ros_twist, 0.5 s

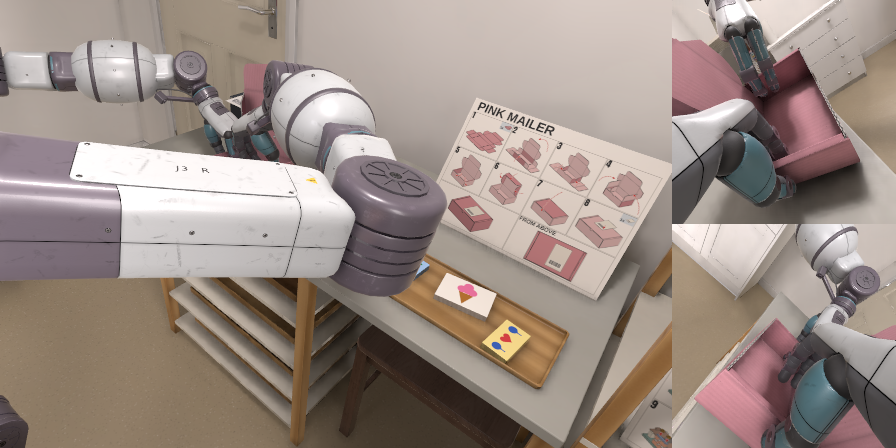R 734 2 116, 19 -3 -98, 3 100 -3, 64, tips 21 5 153, 30 88 154, 5 91 154. L 773 156 36, 1 -21 -98, -3 98 -21, 11, tips 19 -39 154, 30 -70 154, 6 -71 153. Base. Camera 135 -665 641, 64 47 -60, 64 -76 9

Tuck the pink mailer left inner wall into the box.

right_twist: {linear: {x: -0.059, y: 0.080, z: 0.007}, angular: {x: 0.05, y: -0.18, z: -0.06}}
right_gripper: {position: 0.057}
right_thumb: {thumb_x: 0.000, thumb_y: 0.000, thumb_z: 0.000}
right_index: {index_x: 0.000, index_y: 0.000, index_z: 0.000}
right_middle: {middle_x: 0.000, middle_y: 0.000, middle_z: 0.000}
left_twist: {linear: {x: 0.000, y: 0.000, z: -0.001}, angular: {x: 0.00, y: 0.00, z: -0.01}}
left_gripper: {position: 0.004}
left_thumb: {thumb_x: 0.000, thumb_y: 0.000, thumb_z: 0.000}
left_index: {index_x: 0.000, index_y: 0.004, index_z: -0.001}
left_middle: {middle_x: 0.000, middle_y: 0.000, middle_z: 0.000}
cmd_vel: {linear: {x: 0.000, y: 0.000}, angular: {z: 0.000}}
